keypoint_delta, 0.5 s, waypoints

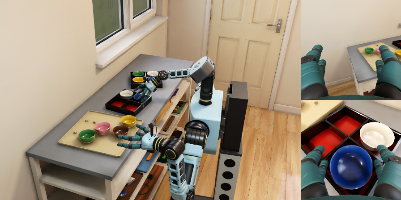R -77 1045 1928, -77 61 -20, -25 0 97, 107, tips 18 -62 131, 19 61 131, -19 61 132, -19 -61 132. L -86 797 1109, -84 7 54, 54 14 83, 112, tips 19 66 131, 19 -66 131, -19 -66 131, -19 66 131. Base. Camera 1928, 0 49 87, 100 0 0

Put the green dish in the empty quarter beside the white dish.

R498472497502501496499501504t500499500i500501501m500501500r500499500 L500500500500500500500500500 B500500500
